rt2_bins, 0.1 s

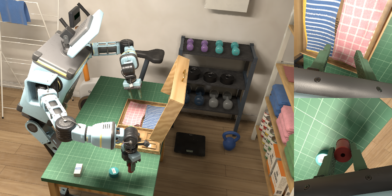R 585 -470 99, 1 1 -100, 71 -71 0, 31. L 501 71 155, 25 1 -97, -97 0 -25, 50. Base. Camera 796 -1520 1280, -11 81 -57, 98 17 4

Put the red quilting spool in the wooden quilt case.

0 122 142 130 128 128 128 190 128 128 128 128 128 128 139 128 128 128
